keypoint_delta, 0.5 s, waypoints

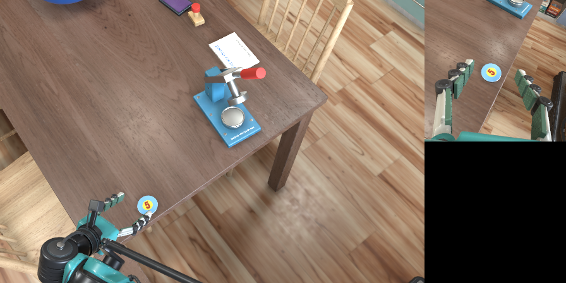R -202 1034 364, 44 61 67, 83 1 -55, 77. Camera 1881, 0 88 47, 100 0 0

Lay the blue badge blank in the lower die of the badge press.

R519575530500491506502490509
